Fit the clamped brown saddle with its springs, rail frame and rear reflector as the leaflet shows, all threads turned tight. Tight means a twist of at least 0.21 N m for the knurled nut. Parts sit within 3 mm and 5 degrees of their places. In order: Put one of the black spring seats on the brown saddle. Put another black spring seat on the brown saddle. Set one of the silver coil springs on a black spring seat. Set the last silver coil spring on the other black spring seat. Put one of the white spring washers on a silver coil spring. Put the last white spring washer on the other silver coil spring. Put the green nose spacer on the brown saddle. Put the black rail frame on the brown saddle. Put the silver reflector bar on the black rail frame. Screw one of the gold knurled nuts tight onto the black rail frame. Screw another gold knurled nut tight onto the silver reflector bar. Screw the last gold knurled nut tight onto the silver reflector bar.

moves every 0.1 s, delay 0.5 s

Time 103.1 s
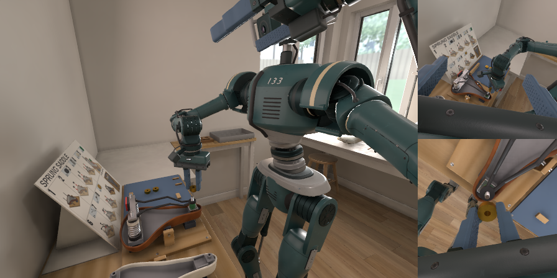C516 R485585399500600500405500530026e468541472 L512482341433533566571502571110e578533298

R500506500
R500506500
R500506500
R500505500
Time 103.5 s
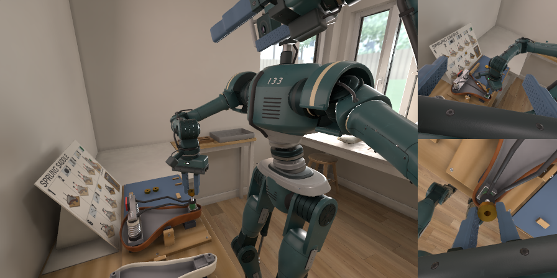C516 R484588397500600500405500530026e468541470 L512482341433533566571502571110e578533298

R500504500
hold
hold
R500502500500519500500
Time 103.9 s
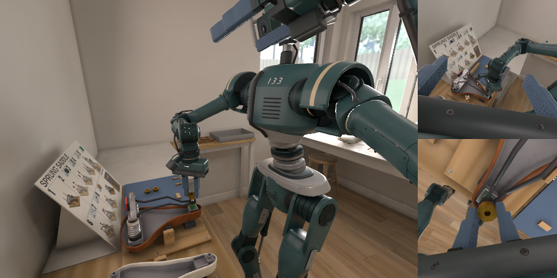C516 R484590397500600500405500530026e469542470 L512482341433533566571502571110e578533298

R500502501500540500500
R500502501500553500500
R500502501500558499500
R500502500500560499500
R500502500501561499500e504507499
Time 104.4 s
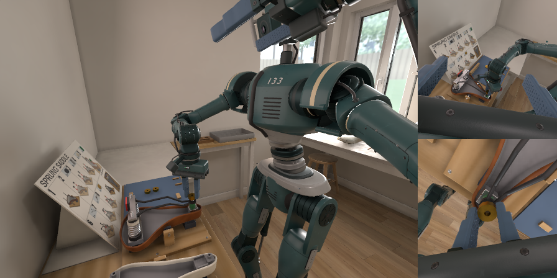C516 R484591397500600500405500530026e469543470 L512482341433533566571502571110e578533298

R500502500501561500500e501501500
R500502500501560500500e500500501
R500502500501560500500e499499501
R500502500501561499500e500501500
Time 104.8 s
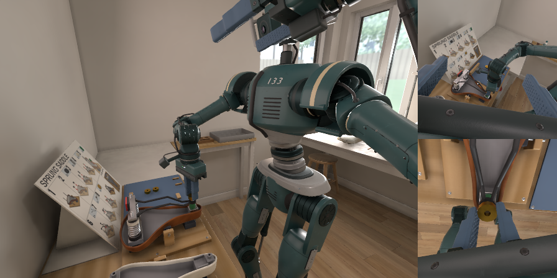C516 R484591397500600500444500583026e471548470 L512482341433533566571502571110e578533298

R500502500500561499500e500500500
R499502500501560499500e502503499
R499502500501560499500e500500500
R499502500500561500500e501502500
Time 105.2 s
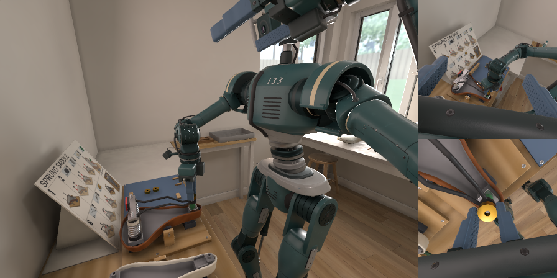C516 R484591397499600500526500597026e472549470 L512482341433533566571502571110e578533298

R499502500500561500500e500500501
R499502500501561500500e501502500
R499502500501561500500e499498500
R499502500500561499500e501502500
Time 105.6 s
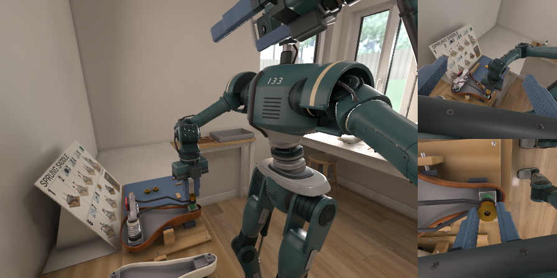C516 R484591397500600500590500544026e472549470 L512482341433533566571502571110e578533298

R499502500500561500500e500500501
R499502500500561500500e502503500
R499502500500560500500e500500501
R499502500501561500500e500500501
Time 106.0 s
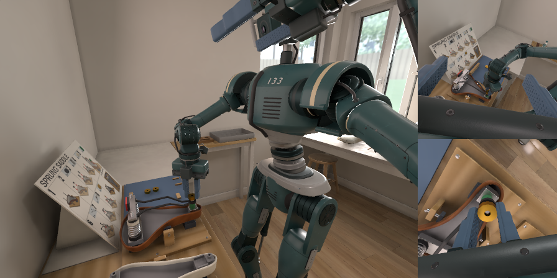C516 R484591397499600500592501461026e472550470 L512482341433533566571502571110e578533298

R499502501501561499500e499499501
R499502501500560499500
R499502501501556500500
R499502501501550500500e508512498
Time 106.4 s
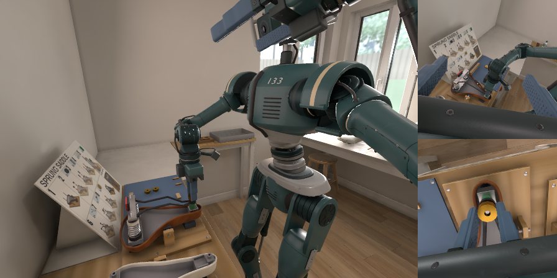C516 R484591397499600500541500409026e472550470 L512482341433533566571502571110e578533298

R499502501501531500500
R499502501501510500510
R499502501500483500508
R499501501500462500500
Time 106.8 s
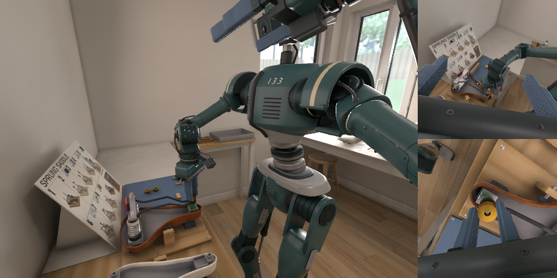C516 R484591397500600499449499414026e473551470 L512482341433533566571502571110e578533298

R500500500500448500500
R500499499500442500500e490482501
R500500500500439500500
R500499500500439500500
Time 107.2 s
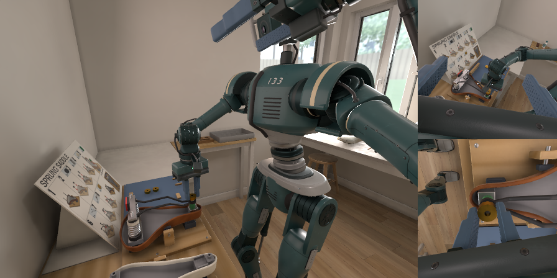C516 R484591397499600500417499445030e475554470 L512482341433532566571502571110e578533297

R500500500500439500500
R500499499499440500500
R500500500499439500500e492483500
R500499500500439500500
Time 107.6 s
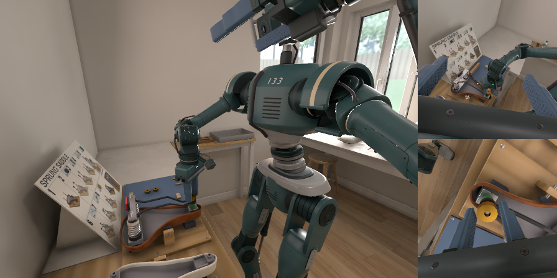C516 R484592397500600500458500409034e472549470 L512482341433533566571502571110e578533298

R500499500500439500500
R500499499500439500500
R500500499499439500500
R500500500500439500500
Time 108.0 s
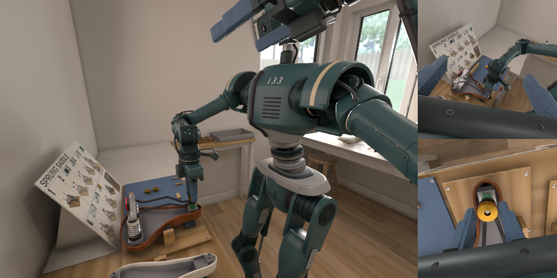C516 R484592397500600500552500414034e469543470 L512482341433533566571502571110e578533298

R500500500500439501500
R500500500500440501500e496486498
R500499500499440500500
R500499500499439500500
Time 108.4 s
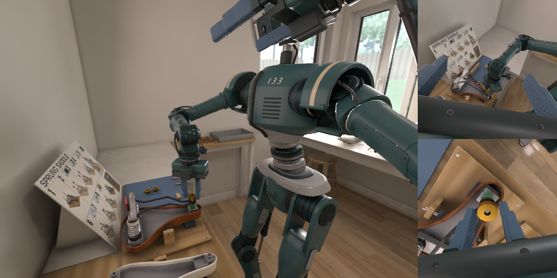C516 R484592397500600500597500475034e466537470 L512482341433533566571502571110e578533298

R501500500500439500500
R500499500500439501500
R500500500500439500500
R500500500500439500500e498489497
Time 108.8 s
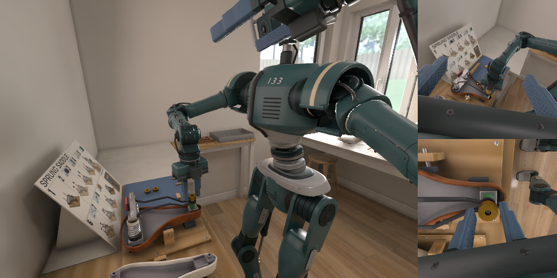C516 R484592397499600500575500566034e465532469 L512482341433533566571502571110e578533298

R500500500499439500500
R500499500499439501500
R500500500500443500500
R500500499500450500500
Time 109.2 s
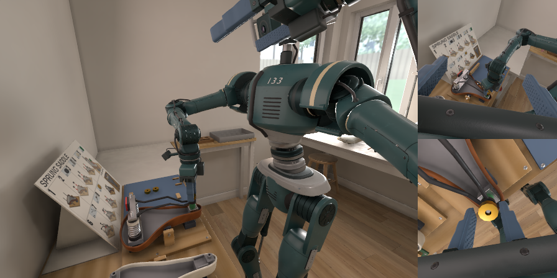C516 R484591397500600500499500600034e464528469 L512482341433533566571502571110e578533298

R500500500500469500500
hold
R500500500
hold
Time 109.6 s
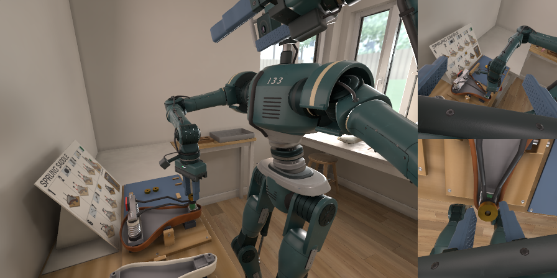C516 R484591397500600500430500571034e463524468 L512482341433533566571502571110e578533298

R500500500500503500481
R500500500500520500500e500500500
R500500501500539500500
R500500501500551500500
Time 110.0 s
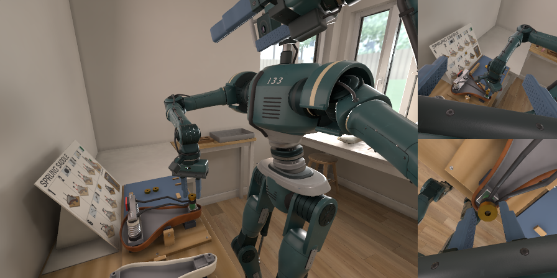C516 R484591397500600500402500521034e463523468 L512482341433533566571502571110e578533298

R500500500500557500500
R500500500500560499500
R500500500500560499500e501506502
R500500500500560499500
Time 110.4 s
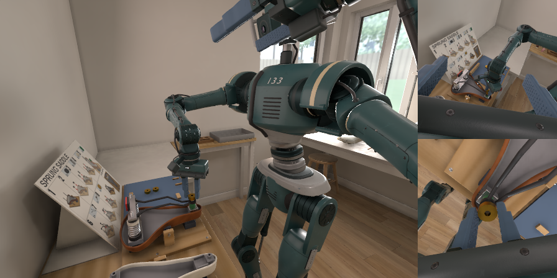C516 R484591397500600500405500531028e463523468 L512482341433533566571502571110e578533298

R501501500500560500500
R501501500500561499500
R501501500500560499500
R500501499500560499500
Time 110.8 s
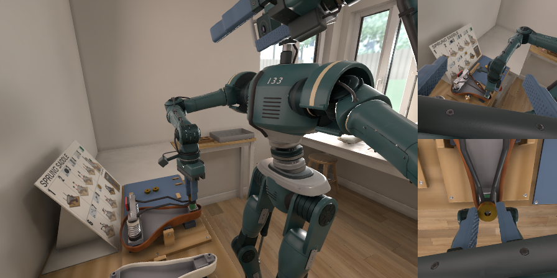C516 R484591397499600500445500584027e463526469 L512482341433533566571502571110e578533298

R500501499501560499500e502508501
R500501499501560499500
R500501499500561499500
R500501499500561499500
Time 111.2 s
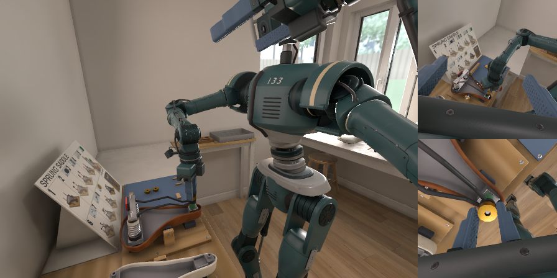C516 R484591398499600500537500593027e464529470 L512482341433533566571502571110e578533298

R499501499500560499500
R499501499500560499500
R499501499500561499500
R499501499500560500500e505512500
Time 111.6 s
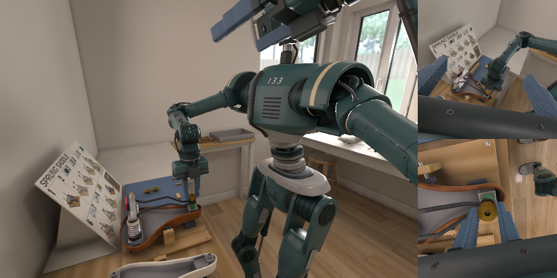C516 R484591398499600500590500543027e465533470 L512482341433533566571502571110e578533298

R498501500500560500500
R498501500500560500500
R498501500500561500500
R498501501500560500500e507514500
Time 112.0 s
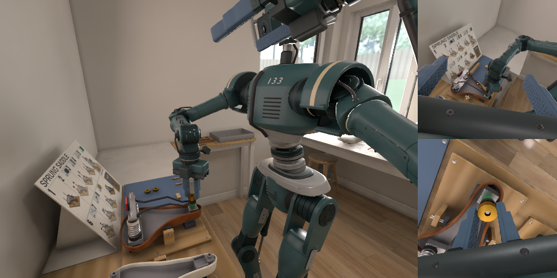C516 R484591398500600500586501450027e467539470 L512482341433533566571502571110e578533298

R498502501501559500500
R498502501501556500500
R498502502501550500500
R498502502501531500500
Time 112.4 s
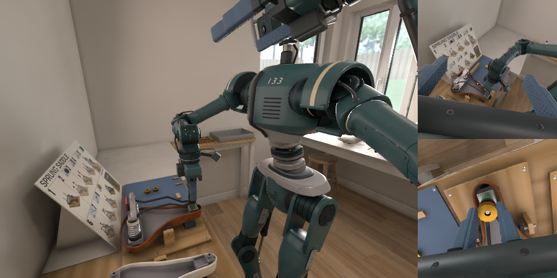C516 R484591397500600500519500402027e470545470 L512482341433532566571502571110e578533298

R499502502501509500510
R499502502501483500507e495492501
R499501502501461500500
R499499500500447500500
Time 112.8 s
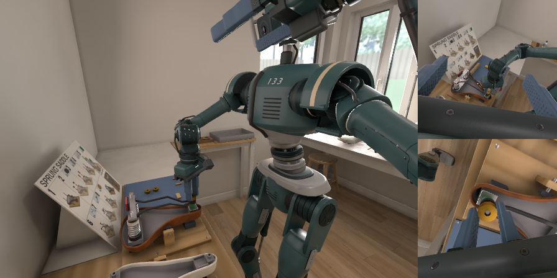C516 R484591397500600500448500415027e473551470 L512482341433532566571502571110e578533297

R500500500500441500500
R500500500499440500500
R500500500499440500500e491482502
R500499499499439500500
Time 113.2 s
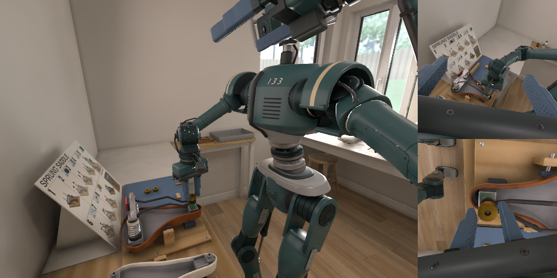C516 R484592397500600500427500432036e474552470 L512482341433533566571502571110e578533297

R500499499500439500500
R500500500500439500500
R500500500500439501500
R500500500499439501500
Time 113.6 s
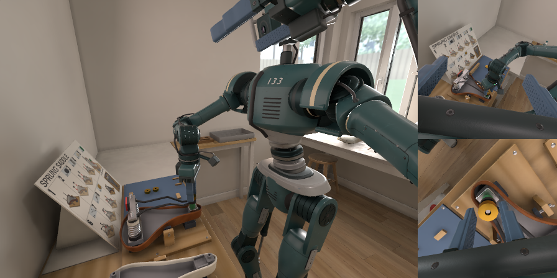C516 R484592397500600500498500400034e470546471 L512482341433533566571502571110e578533297

R500500500500439500500
R499500500500440500500e495485499
R500500499500439500500
R500499500499439500500
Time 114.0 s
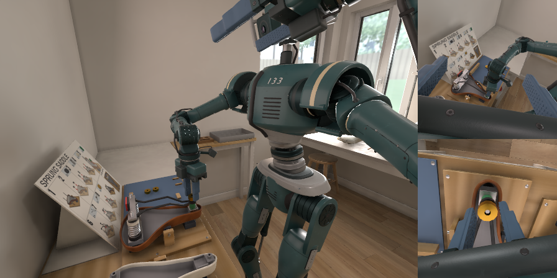C516 R484592397500600500575500434034e467540470 L512482341433533566571502571110e578533298

R501500500499439500500
R500500500500439501500
R500500499500439501500
R500500500500439500500e497488498
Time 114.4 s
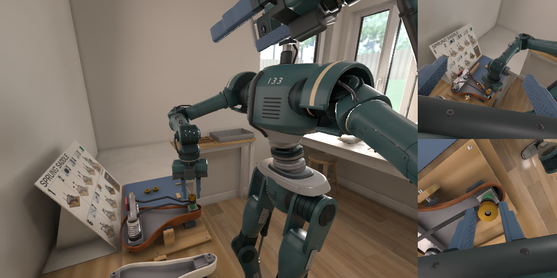C516 R484592397500600500599500515034e466535470 L512482341433533566571502571110e578533298

R500500500499439500500
R500499500499439500500
R500499500500439501500
R499500500500439501500
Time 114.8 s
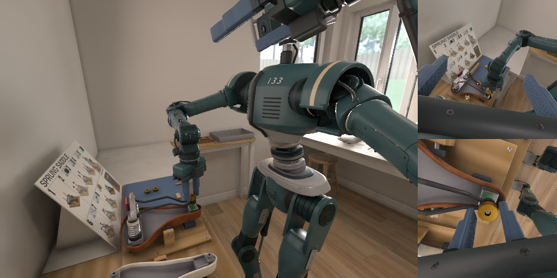C516 R484592397500600500552500585034e464530470 L512482341433533566571502571110e578533298

R500500500500439500500e498489499
R500500500500443500500
R500500499499451501500
R501500499499469500500
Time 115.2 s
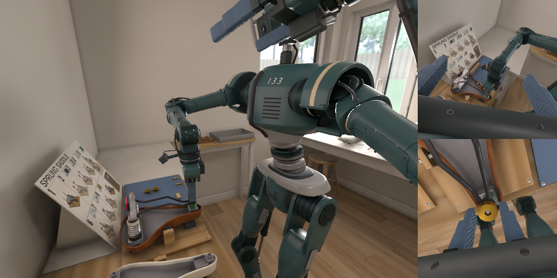C516 R484592397500600500468500595034e463526469 L512482341433533566571502571110e578533298

R500500500500487500500
hold
hold
R500500501500521500481
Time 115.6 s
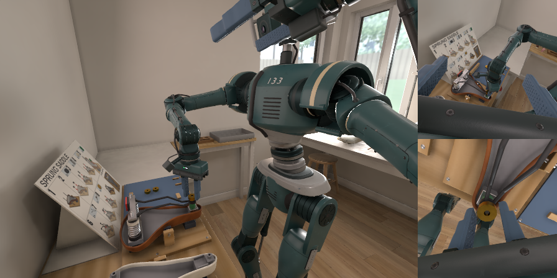C516 R484592397500600500408500539034e463522468 L512482341433533566571502571110e578533298

R501500501500541500500
R501500501500554499500
R500500500500558499500e501506501
R500500500500560499500
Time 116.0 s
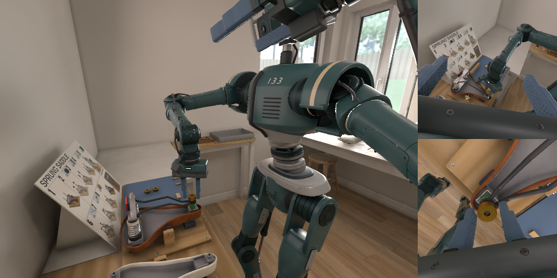C516 R484592397500600500401500512034e463522468 L512482341433533566571502571110e578533298

R500501500500561499500
R500501500500561499500
R500501500500561499500
R500501500500561499500e502508501
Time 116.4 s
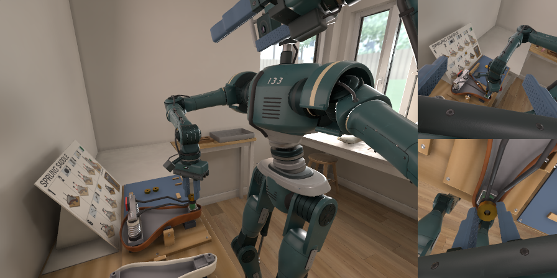C516 R484592398500600500417500556027e463524468 L512482341433533566571502571110e578533298

R500501500501561499500
R500501501501561499500
R500501501501561499500
R500501501501561499500
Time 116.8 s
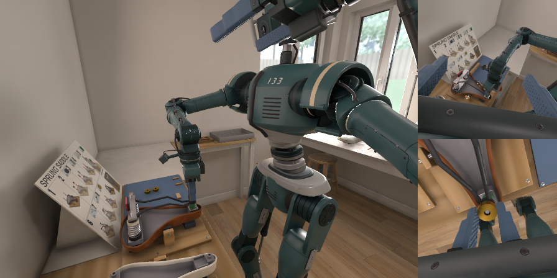C516 R484592397500600500489500599027e464527469 L512482341433533566571502571110e578533298

R500501501501561499500
R500501501501561499500e503509500
R500501501501561499500
R500501501501561499500
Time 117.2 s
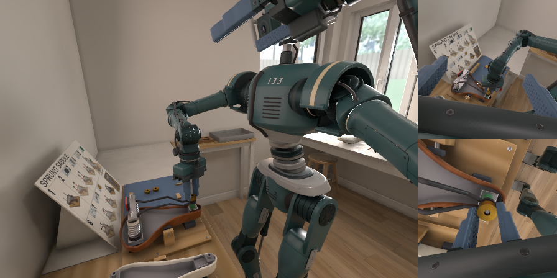C516 R484592397500600499569501572027e464531470 L512482341433533566571502571110e578533298

R500501501500561499500
R500501501500562499500
R500501501500561499500
R500501501500561499500e506513502
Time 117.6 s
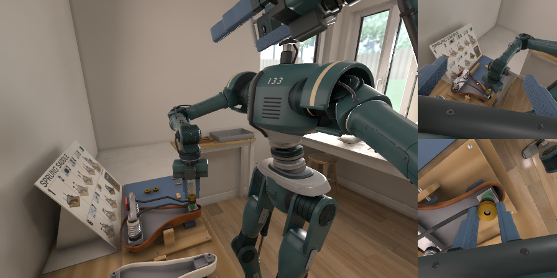C516 R484592397499600500600501494027e466536470 L512482341433533566571502571110e578533298

R500501501500561499500
R500502502500561499500
R500502502500560500500
R500502502501557500500
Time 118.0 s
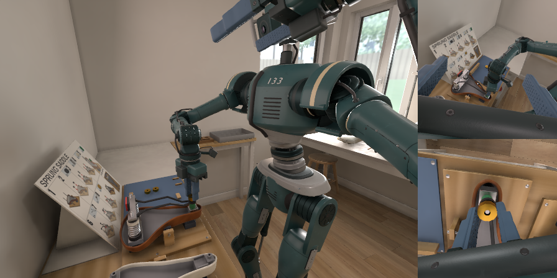C516 R484592397499600500560501420027e468541470 L512482341433532566571502571110e578533298

R500502502501549500500e507512500
R500502502500531500500
R500502502500509499510
R500502502500482500507
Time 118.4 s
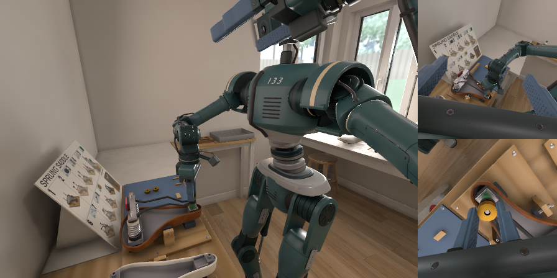C516 R484592397500600500477500403027e471547471 L512482341433532566571502571110e578533298

R500501501500461500500
R500499499500447500500
R500499499500441500500e490482500
R500499499499439500500
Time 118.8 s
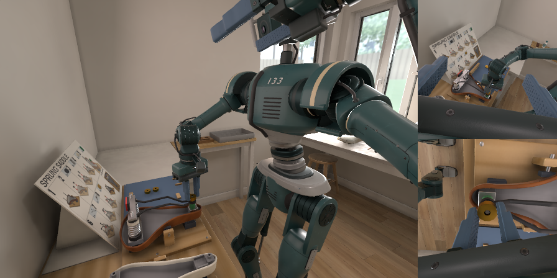C516 R484592397499600499422499438027e474552470 L512482341433532566571502571110e578533298

R500499500499439500500
R500500500499439500500
R500500500500439501500
R500500499500440501500e493484499
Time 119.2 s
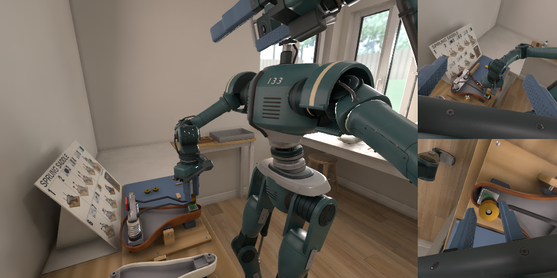C516 R484592398500600500456500410034e472549471 L512482341433533566571502571110e578533298

R500499499500439500500
R499500500500439500500
R500500500500439500500
R500500500500439500500
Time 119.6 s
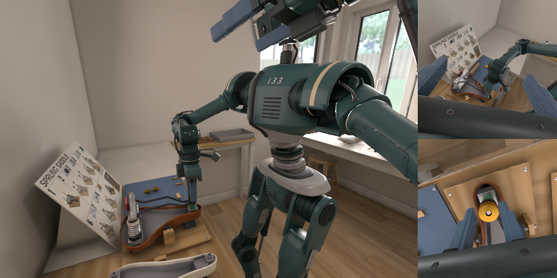C516 R484592398500600500541500409034e469543471 L512482341433533566571502571110e578533298

R500499499499439500500e495485499
R500500500499439500500
R500500500500439500500
R500500500500439501500
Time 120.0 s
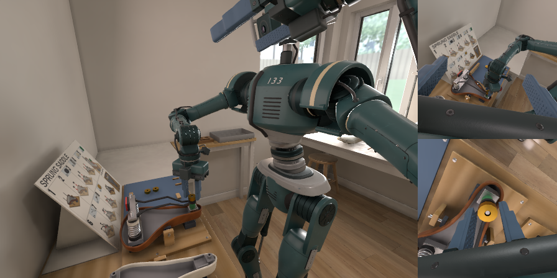C516 R484592397500600500592500462034e466537470 L512482341433533566571502571110e578533298

R500500500500439501500
R500499500499439500500
R500500499500439500500
R500500500500439500500e498489497
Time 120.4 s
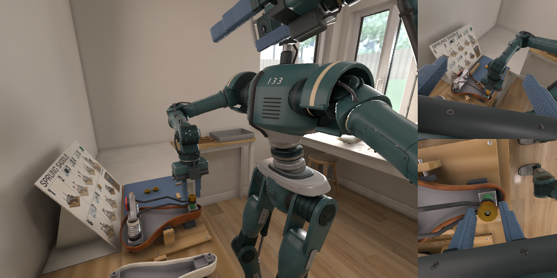C516 R484592398500600500583500555034e465532470 L512482341433533566571502571110e578533298

R500500500500438500500
R500500500499439500500
R500500500499440500500
R500500500499443501500
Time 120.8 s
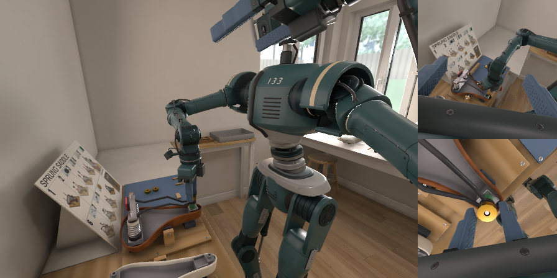C516 R484592398499600500522500597034e464528469 L512482341433533566571502571110e578533298

R500500500500450501500e499491496
R500500499500469500500
R500499500500488500500
hold
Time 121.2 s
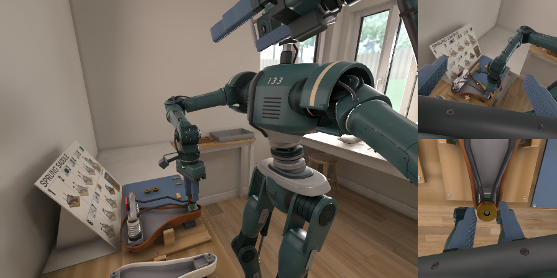C516 R484592398500600500431500572034e463524468 L512482341433533566571502571110e578533298

R500500500
R500500500500504500481
R500500499500520500500
R500500500500539499500
